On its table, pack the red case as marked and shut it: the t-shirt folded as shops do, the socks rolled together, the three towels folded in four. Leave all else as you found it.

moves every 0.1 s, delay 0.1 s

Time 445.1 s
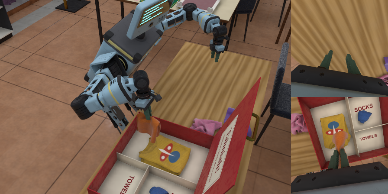C542 R503745476519597483456493410008e424727480 L619772643500600500533500406043e578715708

R475502466
R476503465498500501500
R476503465498500501500
R476504465498500501500
R476505465498500501500
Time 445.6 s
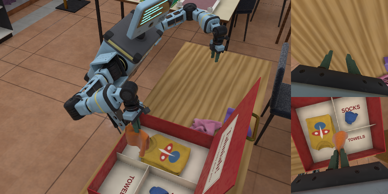C542 R490746456517597481457490410008e415732483 L619772643500600500533500406043e578715708

R476505464497500501500
R477506464e495505502
R477507464498500501500e497505501
R477507464497500501500e498502501
R478507463497500501500e499500500
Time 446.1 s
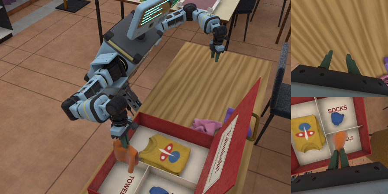C542 R477749436516596478457486411008e411734485 L619772643500600500533500406043e578716708

R479507465498500501500e502499499
R484506472498500501500e502499498
R490504480e502499498
R495501490e501499499
Re499500500
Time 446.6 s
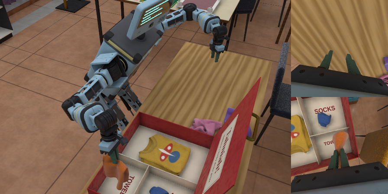C542 R467752419514596475457483411008e412734485 L619772643500600500533500406043e578715708

hold
hold
hold
hold
hold
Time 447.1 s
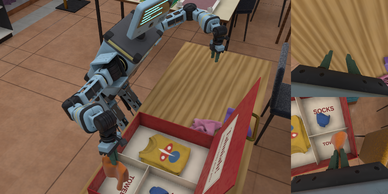C542 R467752418514596474457483411008e412734485 L619772643500600500533500406043e578715708

hold
hold
hold
hold
hold
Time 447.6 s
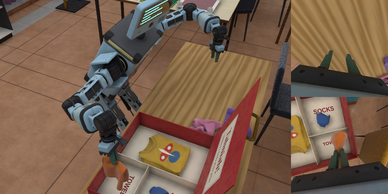C542 R467752418514596474457483411008e412734485 L619772643500600500533500406043e578715708

hold
hold
hold
hold
hold
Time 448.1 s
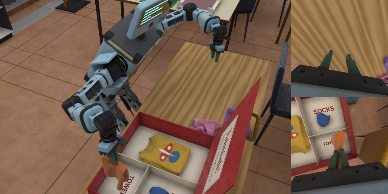C542 R467752418514596474457483411008e412734485 L619772643500600500533500406043e578715708

hold
hold
hold
hold
hold
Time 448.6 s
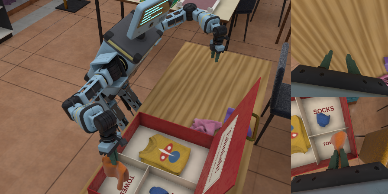C542 R467752418514596474457483411008e412734485 L619772643500600500533500406043e578715708

hold
hold
hold
hold
hold
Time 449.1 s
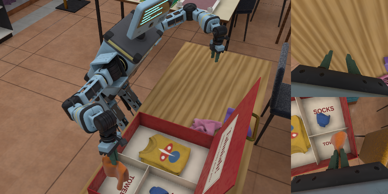C542 R467752418514596474457483411008e412734485 L619772643500600500533500406043e578715708

hold
hold
hold
hold
hold
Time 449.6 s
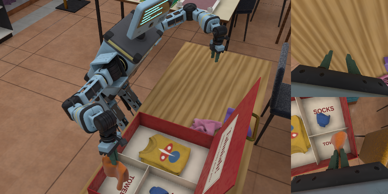C542 R467752418514596474457483411008e412734485 L619772643500600500533500406043e578715708

hold
hold
hold
hold
R500505500499500501500
R500510499498500501500
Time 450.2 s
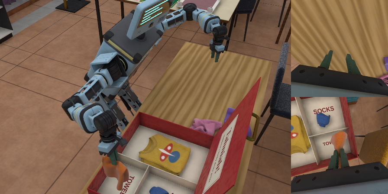C542 R467752418514596474457483411008e412734485 L619772643500600500533500406043e578715708

R499516497497500501500
R498520496496500501500
R498521495496500502500
R497520493496500502500
R496518491497500501500e497505502 Le500499500
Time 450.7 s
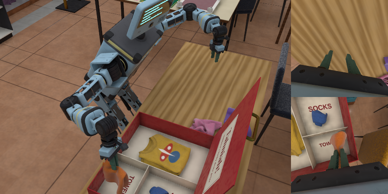C542 R466761416512594469458477412008e409735486 L619772643500600500533500406043e578715708

R495517490497500501500e499505501
R493514486496500502500
R490513482496500502500
R490512480497500501500
R491512481497500501500
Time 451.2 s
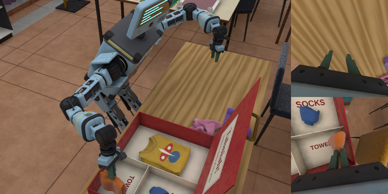C542 R463770409509593464459470414008e408737487 L619772643500600500533500406043e578715708

R493513486496500502500
R495515491
R498518497498500501500
R501520502
R502520506
